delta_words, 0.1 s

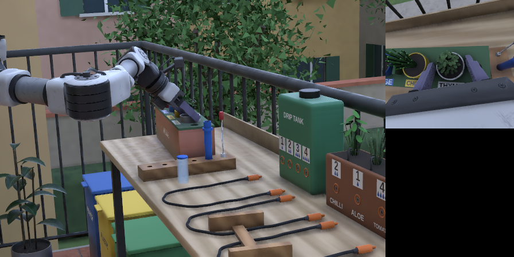R -25 342 1756, 63 72 30, 43 1 -90, 66. Base. Camera 467, -1 21 98, 100 5 0

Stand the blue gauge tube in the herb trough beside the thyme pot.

R left 7 up 10 near 4 tipaway 0 open 5
